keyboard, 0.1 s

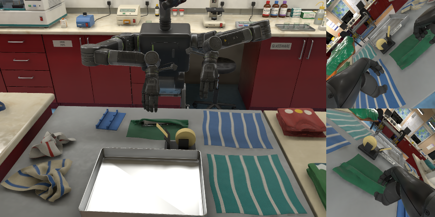R -41 644 1105, 0 100 -9, -4 -9 -100, 28, tips 15 26 124, 21 68 125, 4 69 125, -13 70 122, -27 72 110. L 186 584 1129, 0 100 0, 19 0 98, 34, tips 15 -22 124, 24 -71 126, 6 -71 125, -10 -40 66, -21 -39 59. Base. Camera 1520, 0 51 86, 100 0 0

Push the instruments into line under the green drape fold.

R> d4 f2 k2 x5 thumb 0 5 -1 index 0 -3 0 middle 0 -1 0 ring 0 -2 0 little 0 -2 0
